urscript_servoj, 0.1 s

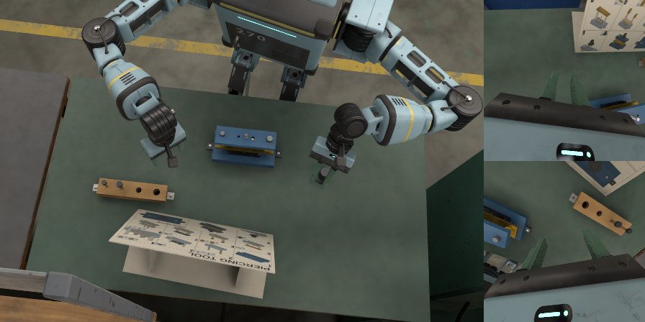R joints 106 30 -79 90 -93 97 3, 531 -145 1043, 3 3 -100, 82 -57 0, 71. L joints 105 70 -80 134 -116 78 61, 460 281 1066, 57 -6 -82, -9 -100 0, 25. Torso joints 468. Base. Camera 946 157 2349, -34 -7 -94, -35 94 5
servoj([1.8503, 0.5303, -1.3784, 1.5637, -1.6155, 1.7011, 0.0598]) # right
rq_move(91) # right
servoj([1.8335, 1.2228, -1.3933, 2.3462, -2.0269, 1.3569, 1.0643]) # left
rq_move(198) # left
set_torso([0.468])
set_base([0.000, 0.000, 0.0000])

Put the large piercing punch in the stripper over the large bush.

servoj([1.8436, 0.5621, -1.3760, 1.4245, -1.6456, 1.6787, 0.0693]) # right
set_base([0.000, 0.000, 0.0002])
